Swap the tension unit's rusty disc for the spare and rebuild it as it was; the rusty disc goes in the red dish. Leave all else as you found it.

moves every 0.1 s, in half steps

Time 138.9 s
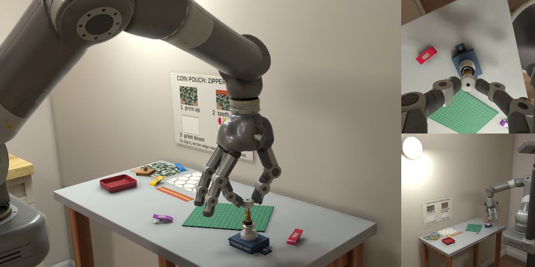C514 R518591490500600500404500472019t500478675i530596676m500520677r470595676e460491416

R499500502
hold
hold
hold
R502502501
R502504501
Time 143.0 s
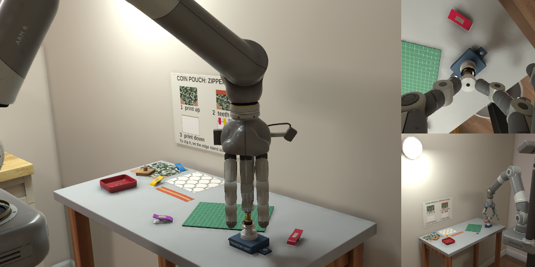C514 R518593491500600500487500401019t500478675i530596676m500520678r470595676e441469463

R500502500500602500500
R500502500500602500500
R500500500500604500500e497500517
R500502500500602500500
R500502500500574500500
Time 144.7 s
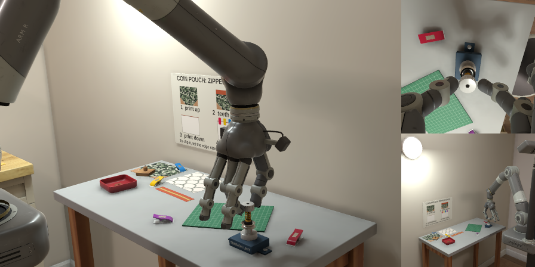C514 R518594491500600500433500425030t500473676i530596676m500525678r470595676e440469467

R501500498501398498500i500515491m500501500r500516491
R501500498500398500500i500521487r500520489
R499500502500398500500i500521486m500501500r500519488
R500500500500398500500i500514490r500514489
R500498500500398500500i500509493r500506495e510504473
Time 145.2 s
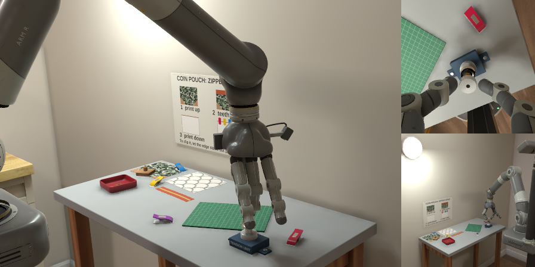C514 R518594490500600500527500404032t500471676i530619662m500526678r470617664e442469461

R502500501500398500500i500505496r500508493
R503500499500398500500
R500500500500400500500i500501499r500505496
R500500500500400500500r500505496
R500500500500398500500
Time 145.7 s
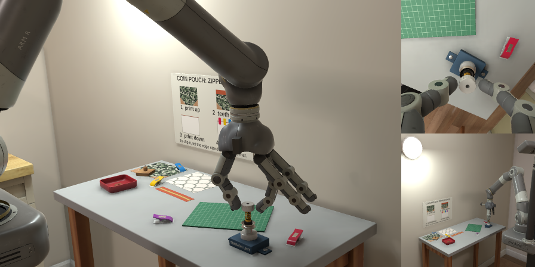C514 R518594491501600500595499469032t500471676i530624658m500527678r470623659e444470455

R500500500500398500500e511506474
R499500502499398502500
R498500499499398502500
R500500500502400501500
R500500500502400501500
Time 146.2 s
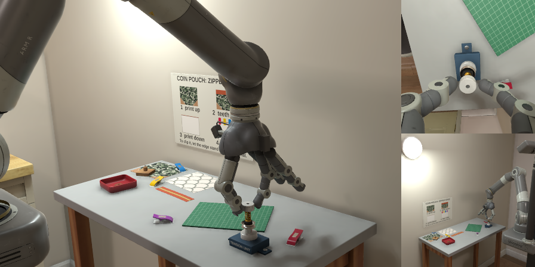C514 R518594491500600500578500563032t500471676i530624657m500527678r470623658e447471448

R500500500500398500500e511508471
R499500502500398500500
R498500499500398500500
R500500500500398500500
R500500500500400500500
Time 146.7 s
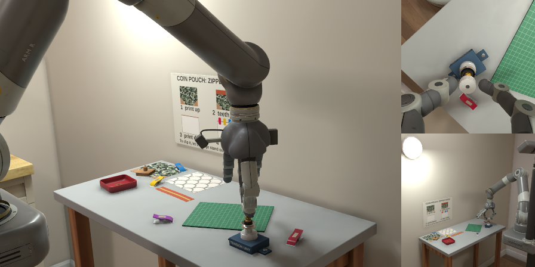C514 R518594491500600500489500599032t500471676i530624657m500527678r470623658e450474441

R500500500500400500500e512514470
R498500499500398500500
R498500499500398500500
R500500500500398500500
R500500500500398500500e516520467
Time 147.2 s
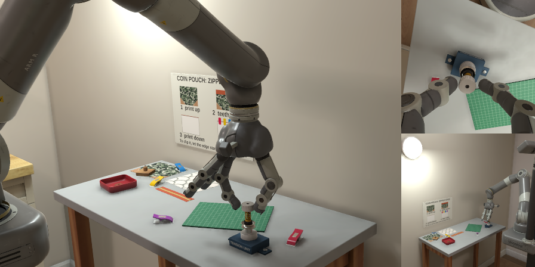C514 R518594491500600500411500545032t500471676i530624657m500527678r470623659e452477434

R498502499500398500500e529540442
R500502500500396500500e540564421
R503500499500424500500e533558436
R503498499500468500500
R499500502500494500500
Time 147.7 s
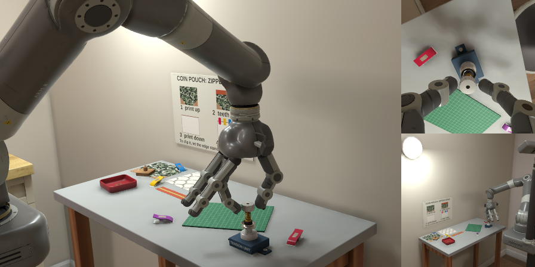C514 R518594490500600500404500473032t500471676i530624657m500527678r470623659e460489419

hold
hold
Rt500504500m500496500
hold
Rt500504500m500496500
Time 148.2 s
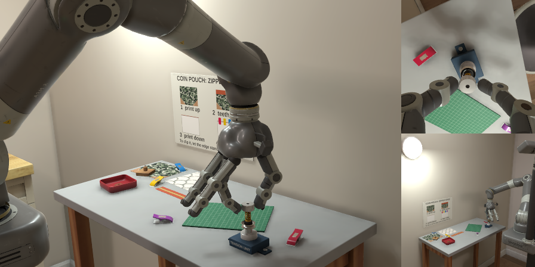C514 R518594491500600500404500472027t500474676i530624657m500524678r470623659e460489419

R500500500500502500500t500504500m500496500
Rt500504500m500496500
R498498499500502500500t500502499i500499501m500496499r500501499
R498500499500528500500t500506498i500495504m500490497r500498502e494488510
R497500501500566500500t500510496i500493506m500484494r500494505e482466536
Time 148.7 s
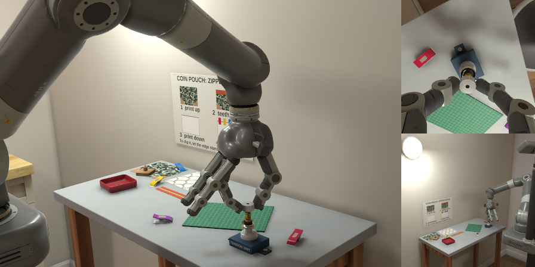C514 R518594490500600500402500482021t500476676i530623658m500520678r470622659e459488420

R499500502499592502500t500511496i500492506r500491507e469446565
R500498500500600500500t500512496i500492506m500485494r500491507e469452565
R500498500500602500500i500492506r500494505
R500498500500602500500i500492505r500497502
R500498500500602500500i500492505
